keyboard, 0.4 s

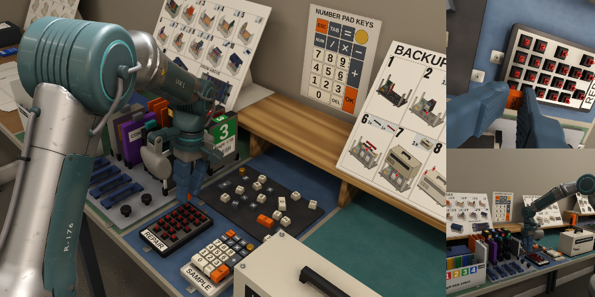R -92 644 747, -12 99 -12, -71 -16 -69, 14. Base. Camera 699, 0 57 82, 100 0 0

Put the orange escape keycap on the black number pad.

> f2 s2 x5
